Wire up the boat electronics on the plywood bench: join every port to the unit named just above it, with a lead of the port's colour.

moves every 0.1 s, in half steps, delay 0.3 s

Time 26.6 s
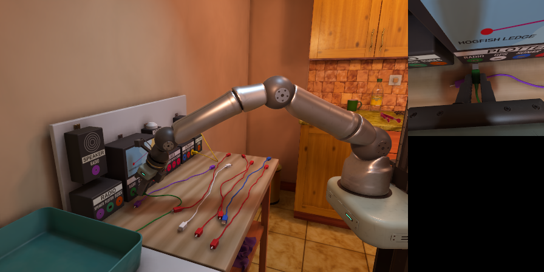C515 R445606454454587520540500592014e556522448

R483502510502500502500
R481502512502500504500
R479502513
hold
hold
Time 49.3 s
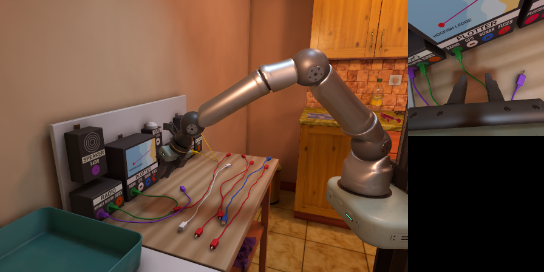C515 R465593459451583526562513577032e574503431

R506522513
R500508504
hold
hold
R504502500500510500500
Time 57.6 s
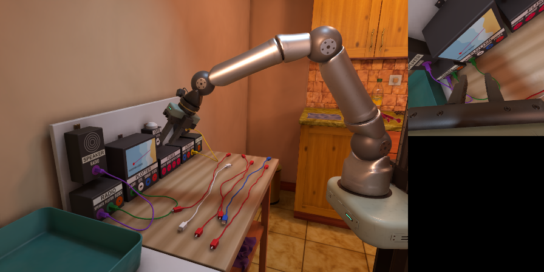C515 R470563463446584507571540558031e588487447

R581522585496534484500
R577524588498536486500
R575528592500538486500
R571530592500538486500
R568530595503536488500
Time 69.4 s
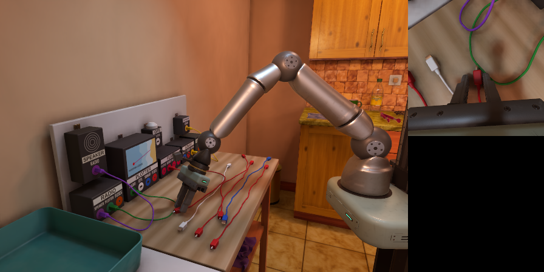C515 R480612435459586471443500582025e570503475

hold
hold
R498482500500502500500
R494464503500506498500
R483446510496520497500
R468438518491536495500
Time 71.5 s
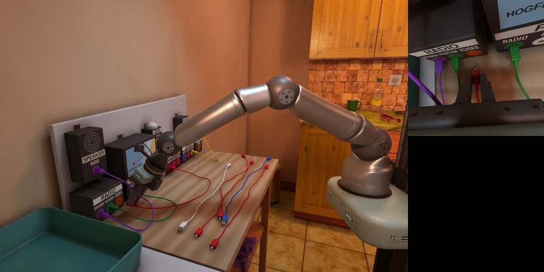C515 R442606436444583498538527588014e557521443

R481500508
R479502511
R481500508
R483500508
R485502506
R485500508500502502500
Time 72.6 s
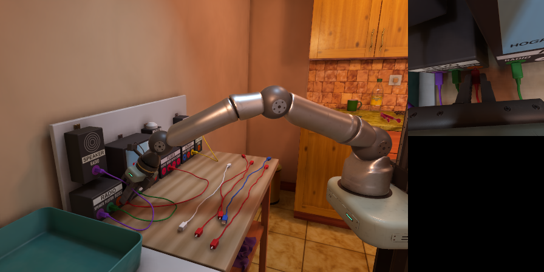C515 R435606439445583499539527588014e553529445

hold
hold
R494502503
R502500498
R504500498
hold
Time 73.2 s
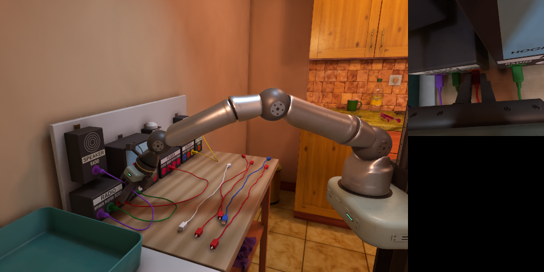C515 R434606440445583498538527588014e552530446

hold
R502500500500500500512
hold
hold
hold
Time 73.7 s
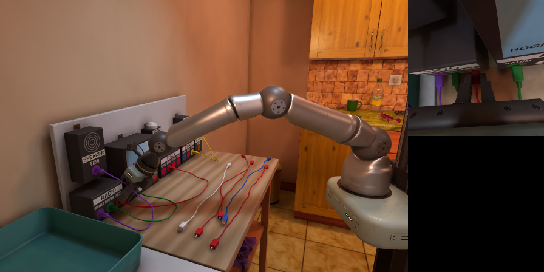C515 R434606440443582499538528588015e553528445

R502498500
R508486503
R517468506502494500500
R532446512504482500500
R540430515506470497505
R546418515506458497500
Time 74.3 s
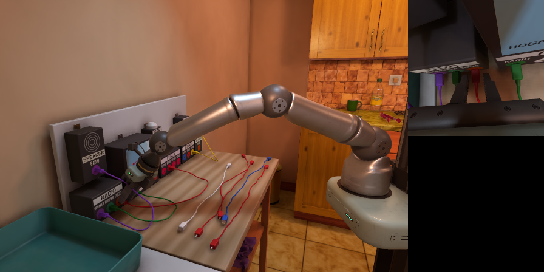C515 R435605440443582499538528588026e554526445

R550418510508450497500
R556426499510448497500
R565442484510446499500
R571464471508446499500
R574484463508446499500
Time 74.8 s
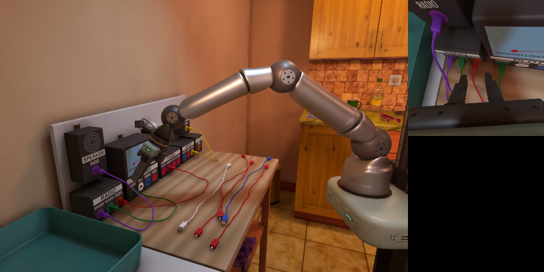C515 R446586443446583486509522597031e563508458

R573502455508444501500
R573516453508444503500
R569528452508446503500
R565538450509446505500
R558552449507446505500
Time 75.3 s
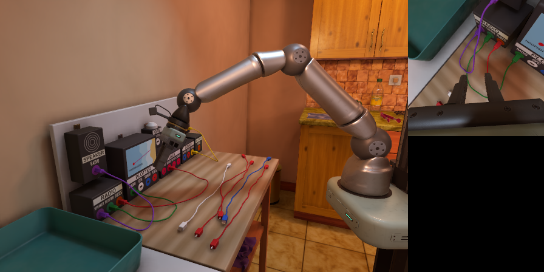C515 R466577435458585468458513590031e574497469

R549564452507450505500
R533574454505456505500
R519574457503462506500
R507560471502474504500
R500540482502488502500
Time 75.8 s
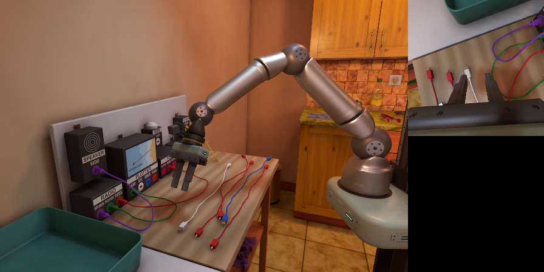C515 R483590421473586457419503558031e574498475

R499518492500496500500
R498506498
hold
hold
R498518500500504500500
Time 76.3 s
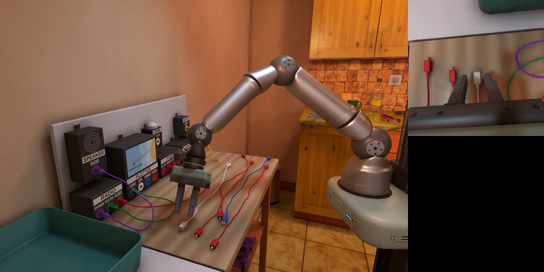C515 R485603414480587454408500540031e567506475

R498536498500508500500
R500540498500506500500
R500534498
R500520500
hold
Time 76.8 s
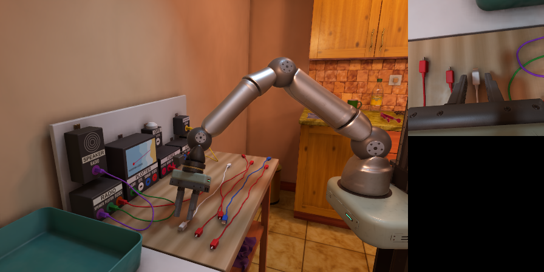C515 R485607414479587455410500543031e565508475

hold
R500500500500502500469
hold
hold
hold
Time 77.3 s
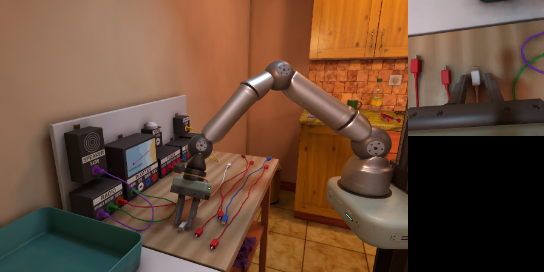C515 R485612414478586455410500543031e564510475

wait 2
R500484502
R502464504500506500500
R506444517500522500500
R506436536500538500500
R495444557500548500500
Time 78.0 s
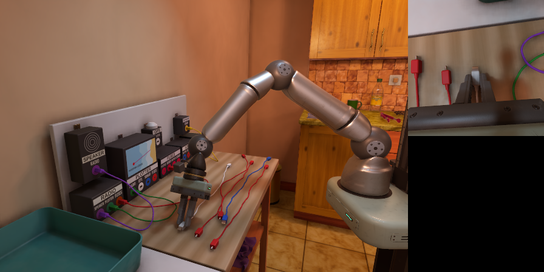C515 R485611414478586455410500544014e564509475

R480462571500554500500
R469480574500558500500
R464488571500558500500
R460496567502558500500
R457500565502558500500
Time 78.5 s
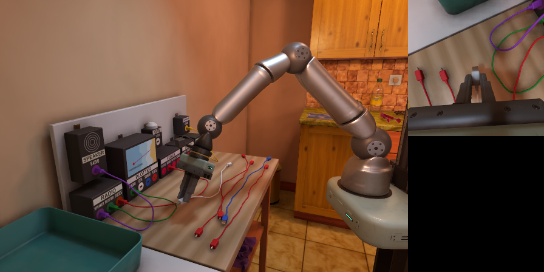C515 R484597426463586466432500574014e576495471

R453506562500560500500
R451512562500560500500
R447516561502558500500
R443522559502556500500
R440532553502552500500
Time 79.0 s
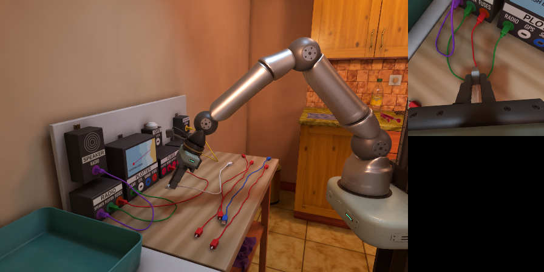C515 R472596445451587491483501599014e576495457

R443538547502546500500
R457536531500530502500
R474530517500514502500
R489518507500506500500
hold
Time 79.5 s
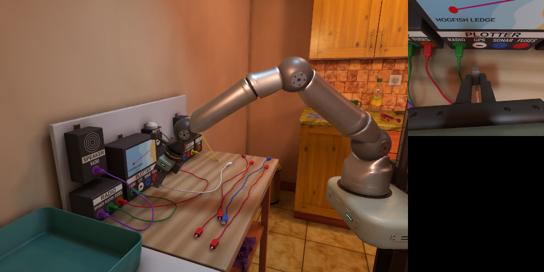C515 R457602460453587517534500594014e564510441

hold
hold
R488500503
R479500509
R479502511
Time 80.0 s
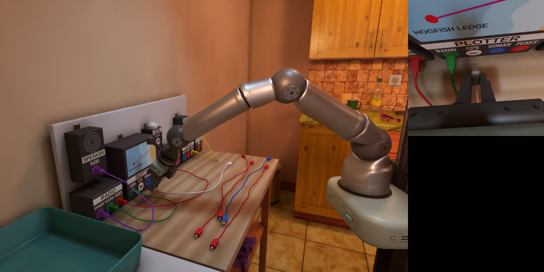C515 R453607463454587520540500592014e561516440

R481500510
R483500508
R483500506
R485500506500500502500
R485502508
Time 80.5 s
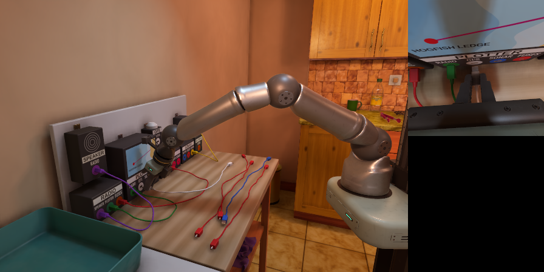C515 R448607465454587520540500592014e558520442

R481502510502500504500
R479502511
R483502510
hold
hold
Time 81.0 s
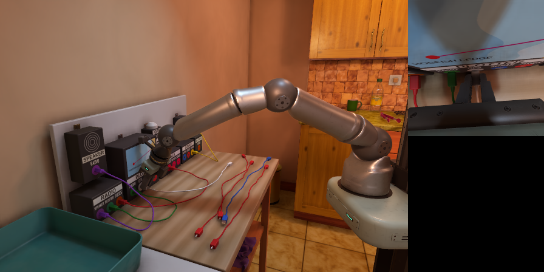C515 R445607466454586521540500592014e556523444

R494502503
R502500498
R504500498
hold
hold
R500500500
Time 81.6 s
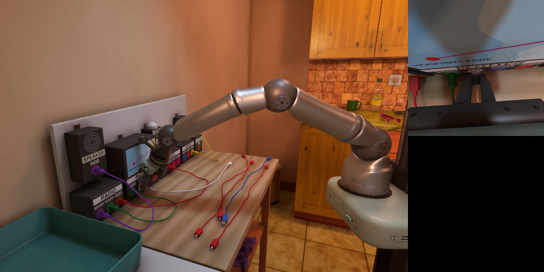C515 R445607466453586521540500591014e556523443

hold
hold
hold
R502500498500500500512
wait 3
R502492502
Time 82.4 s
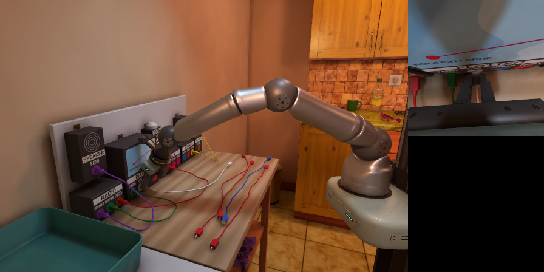C515 R445607466453586521540500591014e556523443

R512478501498502500500
R531462506498510498500
R557452521497524492500
R577452537495536489515
R589462552492544487500
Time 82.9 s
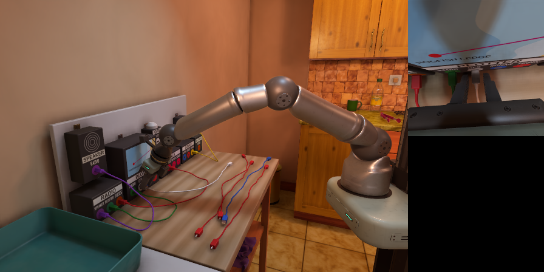C515 R447605466453586521541500591026e557520443

R593474557491550489500
R592484562491554491500
R588490564491556491500
R586494564493558493500
R584496564496558497500
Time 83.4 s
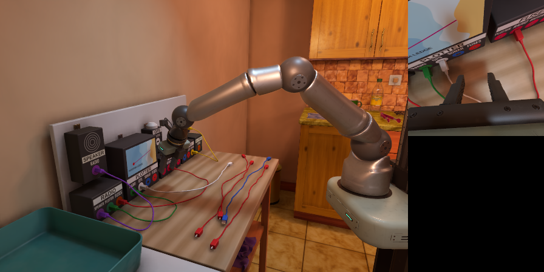C515 R467593477469591529569501572041e567507440

R582498565498558498500
R580500567500558498500
R578502567502558498500
R579506569504558500500
R579510571508556499500
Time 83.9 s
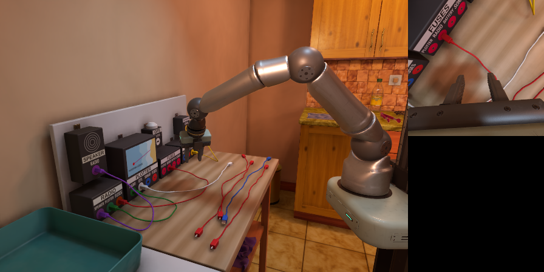C515 R491592495491593534597501525041e572501439

R579512573510554497500
R579516575511552495500
R578522577511548495500
R571528576511544495500
R558534568509536493500
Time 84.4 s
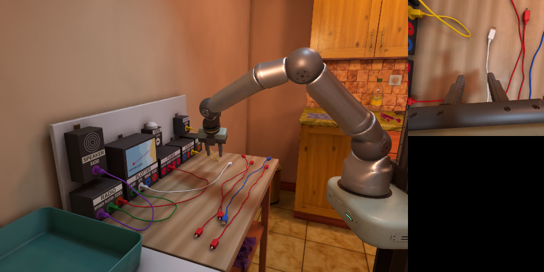C515 R513593514512592538596500470041e571503440

R535536544505522495500
R517528522504510498500
R505514507
hold
hold
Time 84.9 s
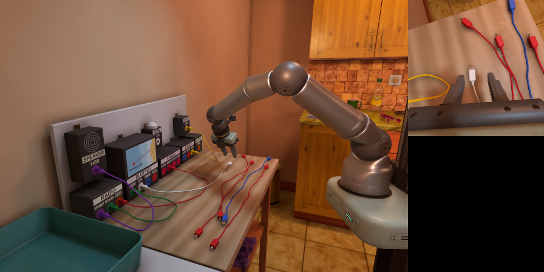C515 R530602533530587538578500438041e562512445

R498506498500494500500
R498516498500490500500
R498528498500490500500
R498536498500494500500
R498532498
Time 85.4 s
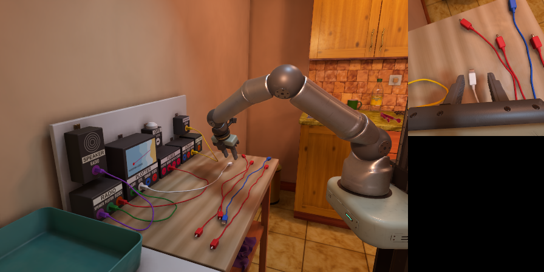C515 R531604533531587539579500438041e561513445

R500522500
R500512500
hold
hold
R500498500500498500460
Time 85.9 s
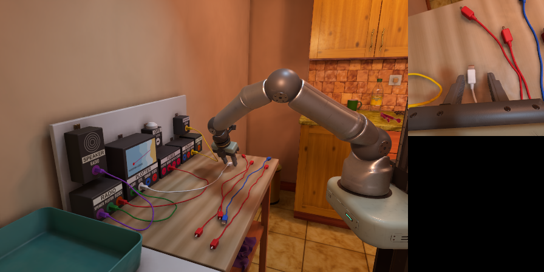C515 R530612533529587541581500442041e559516445

hold
R500500500500500500500
hold
hold
hold
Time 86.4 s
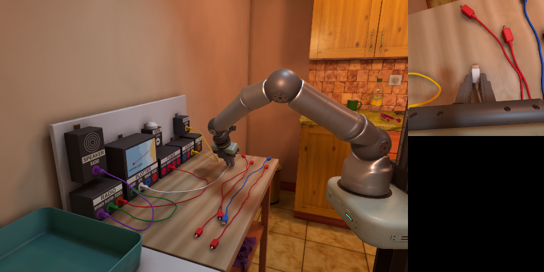C515 R530612533529587541582500442014e559516445

R500482498500498500500
R499462494500492500500
R493440479500478500500
R482426464500464500500
R468424453500452500500e558442461
R454434449500446500500e555450467
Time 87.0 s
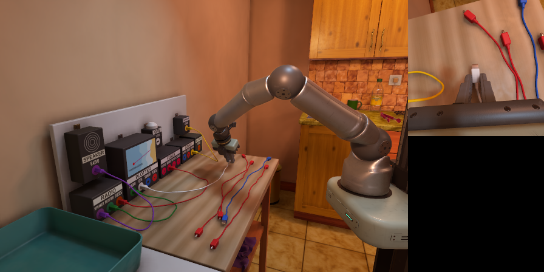C515 R530606532527587542584500446014e561514444

R440446451500444500500e548456484
R434456455500442500500e542460499
R431464460500440500500
R429468462500440500500
R426472469500440500500
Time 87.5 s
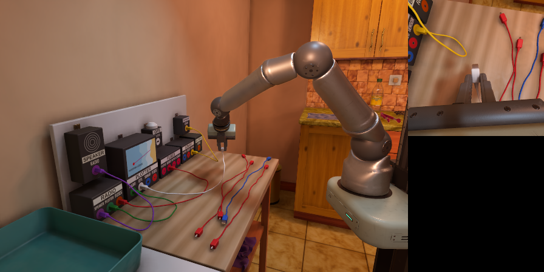C515 R518588519503587550600500493014e576499436

R422476471500440500500
R419480475500440500500
R415482478500440500500
R411486482498442502500
R408490489498444502500
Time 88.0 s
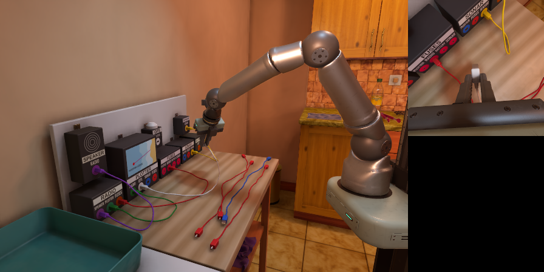C515 R497580509476587544587499549014e583491443

R403496499500448500500
R408500507500456500500
R431502510498470500500
R455502511498484502500
R477502507
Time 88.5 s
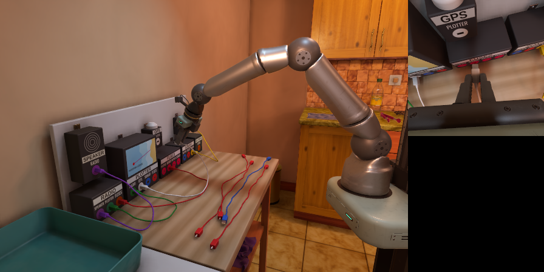C515 R471577507457587526550499586014e577494459

R492502503500498500500
hold
hold
hold
hold
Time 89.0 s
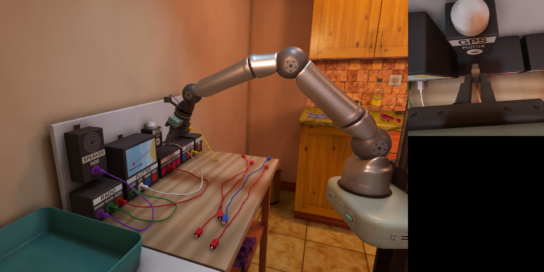C515 R463577508454587520540500592014e571500467

hold
R500500502
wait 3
R490500503
R481500508
R479502511
R483500508
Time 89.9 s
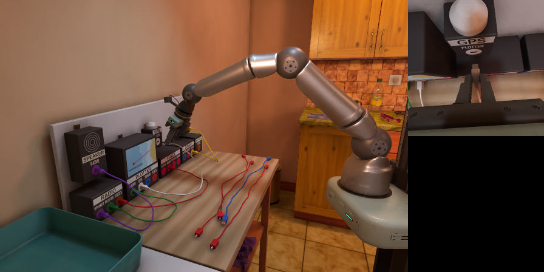C515 R463577509454587520540500592014e571500467

R485500506
R485500506
R483502508500500502500
R483502508
R481504510
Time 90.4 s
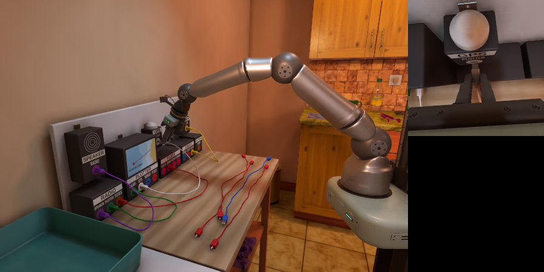C515 R458577511454587520540500592014e567504469

R477506511502500504500
R481506510503500506500
hold
hold
R494502503
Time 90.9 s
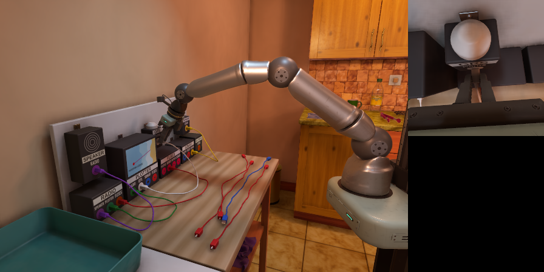C515 R455577512455587520540500592014e565508470

R502502500
R504500498
hold
hold
R500500500500500500500
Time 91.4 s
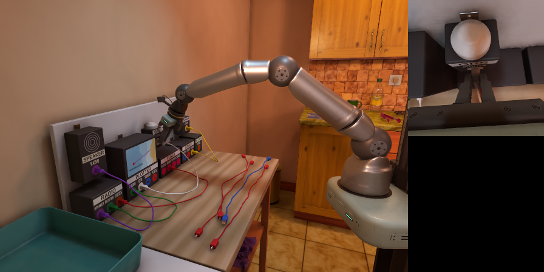C515 R455577512453586520539500592014e566506470

hold
hold
hold
R502500500500500500512
hold
hold
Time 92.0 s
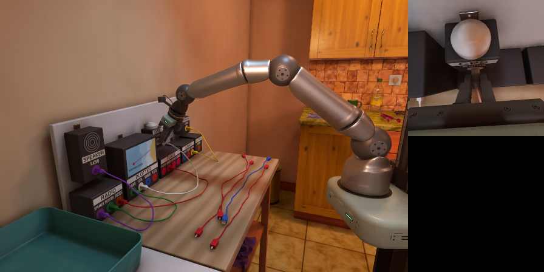C515 R455577512453586521540500592014e566506470

hold
R502492500
R510476499500502500500
R529460503500506500500
R560450515500514500500
R590454530500522498505
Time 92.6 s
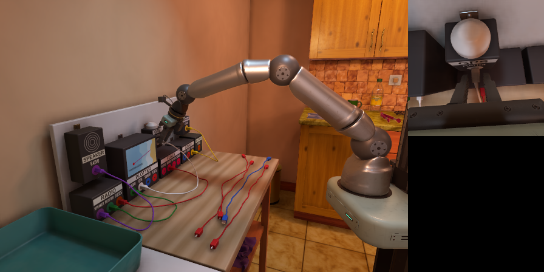C515 R456577512453586520540500592026e566505470

R609474539500526498500
R617498549500530498500
R617512555500534500500
R614522557500536500500
R612530559498536498500
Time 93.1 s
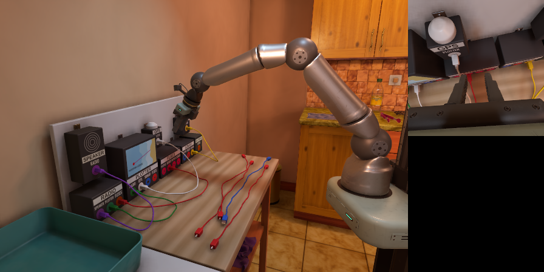C515 R475566518457586528553500585031e580492466

R608536560498538498500
R606540562500538498500
R604544560500536498500
R602548562500536498500
R600554563500536498500
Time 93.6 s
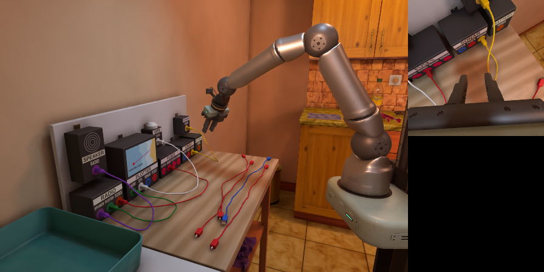C515 R507573534468586539579501562031e592483463

R596560563500534500500
R590564564500530500500
R580568559500526498500
R562568549500520498500
R538556532500512500500
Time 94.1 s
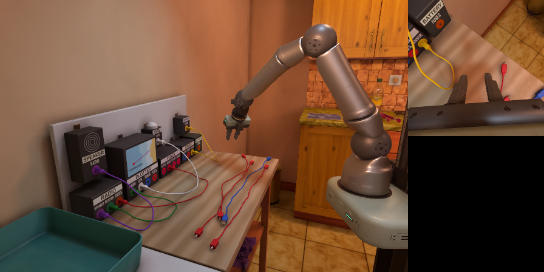C515 R535587551484587547595501532031e590484465

R518538514500506500500
R505516505
hold
hold
hold
